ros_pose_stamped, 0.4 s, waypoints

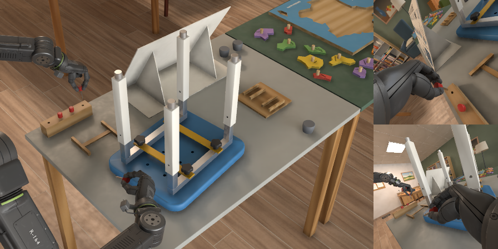R 414 -286 108, 18 92 -35, 94 -6 33, 7, tips 12 28 104, 20 45 105, 5 50 105, -9 36 47, -18 35 43. L 665 82 122, 1 0 -100, -93 37 -1, 8, tips 13 -27 104, 20 -46 105, 6 -49 105, -8 -33 49, -18 -33 44. Base. Camera -378 -938 1203, 65 38 -66, 51 -86 1
right_pose: {position: {x: 0.4139, y: -0.2860, z: 0.1083}, orientation: {x: -0.530, y: -0.627, z: -0.499, w: 0.277}}
right_gripper: {position: 0.0068}
right_thumb: {thumb_x: 0.0125, thumb_y: 0.0282, thumb_z: 0.1042}
right_index: {index_x: 0.0195, index_y: 0.0454, index_z: 0.1053}
right_middle: {middle_x: 0.0046, middle_y: 0.0498, middle_z: 0.1053}
right_ring: {ring_x: -0.0087, ring_y: 0.0361, ring_z: 0.0473}
right_little: {little_x: -0.0182, little_y: 0.0349, little_z: 0.0430}
left_pose: {position: {x: 0.6654, y: 0.0815, z: 0.1217}, orientation: {x: -0.559, y: 0.829, z: -0.004, w: 0.003}}
left_gripper: {position: 0.0078}
left_thumb: {thumb_x: 0.0131, thumb_y: -0.0270, thumb_z: 0.1041}
left_index: {index_x: 0.0199, index_y: -0.0457, index_z: 0.1046}
left_middle: {middle_x: 0.0056, middle_y: -0.0491, middle_z: 0.1053}
left_ring: {ring_x: -0.0079, ring_y: -0.0333, ring_z: 0.0493}
left_little: {little_x: -0.0179, little_y: -0.0334, little_z: 0.0442}
base: {forward: 0.0000, left: 0.0000, turn_left: 0.000}

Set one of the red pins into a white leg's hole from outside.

right_pose: {position: {x: 0.4168, y: -0.2707, z: 0.1145}, orientation: {x: -0.506, y: -0.718, z: -0.460, w: 0.129}}
right_gripper: {position: 0.0000}
right_thumb: {thumb_x: 0.0125, thumb_y: 0.0372, thumb_z: 0.1012}
right_index: {index_x: 0.0185, index_y: 0.0414, index_z: 0.1033}
right_middle: {middle_x: 0.0046, middle_y: 0.0428, middle_z: 0.1013}
right_ring: {ring_x: -0.0090, ring_y: 0.0356, ring_z: 0.0469}
right_little: {little_x: -0.0179, little_y: 0.0348, little_z: 0.0429}
left_pose: {position: {x: 0.6656, y: 0.0815, z: 0.1217}, orientation: {x: -0.559, y: 0.829, z: -0.004, w: 0.003}}
left_gripper: {position: 0.0000}
left_thumb: {thumb_x: 0.0139, thumb_y: -0.0384, thumb_z: 0.1008}
left_index: {index_x: 0.0187, index_y: -0.0410, index_z: 0.1027}
left_middle: {middle_x: 0.0051, middle_y: -0.0421, middle_z: 0.1023}
left_ring: {ring_x: -0.0079, ring_y: -0.0343, ring_z: 0.0476}
left_little: {little_x: -0.0178, little_y: -0.0344, little_z: 0.0435}
